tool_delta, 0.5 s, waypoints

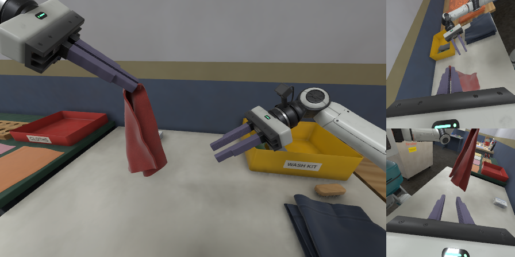R 68 245 319, -86 50 -10, -16 -6 99, 35. L -137 65 326, 72 63 30, 0 43 -90, 5. Base. Head 0 29. Camera 462, 0 48 88, 100 0 0

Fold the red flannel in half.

R505514530506510502500 L503502502484511516502 B500500500 E501500
